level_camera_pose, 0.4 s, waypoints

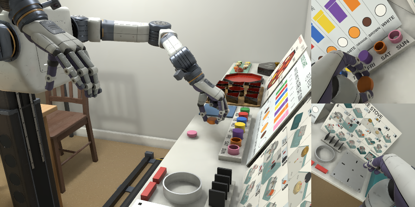R -180 157 576, 0 100 0, 92 0 -38, 96, tips 15 -12 123, 21 106 124, 4 106 125, -13 107 122, -28 104 102. L 172 387 921, -1 100 0, -92 -1 38, 26, tips 15 -27 124, 25 -67 125, 6 -70 125, -10 -40 58, -21 -39 53. Base. Camera 459, -2 33 94, 100 5 0
R455539394500600500592500462096t500500500i500500500m500500500r500500500l500500500 L543597480499600500408499538026t500500500i500500500m500500500r500500500l500500500 B500500500

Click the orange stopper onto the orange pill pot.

L555597460500600500408500538011t504463483i497517494m499519492r500499499l500499499
